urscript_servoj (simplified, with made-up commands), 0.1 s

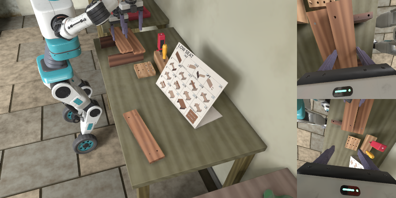R joints 142 50 -123 101 -58 94 -48, 420 -281 312, 0 1 -100, 100 -1 0, 97. L joints 126 -6 -130 88 -44 57 -29, 423 -42 138, 0 -1 -100, -100 9 0, 80. Torso joints 332. Base. Camera -66 -1475 998, 32 64 -70, 90 -44 0
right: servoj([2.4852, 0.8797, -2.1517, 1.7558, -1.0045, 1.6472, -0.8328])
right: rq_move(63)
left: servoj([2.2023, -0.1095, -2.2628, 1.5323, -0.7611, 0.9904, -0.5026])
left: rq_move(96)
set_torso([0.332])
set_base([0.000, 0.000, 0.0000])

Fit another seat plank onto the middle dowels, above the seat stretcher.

left: servoj([2.1991, -0.1097, -2.2661, 1.5359, -0.7648, 0.9841, -0.5000])
left: rq_move(124)
set_base([0.000, 0.000, 0.0004])
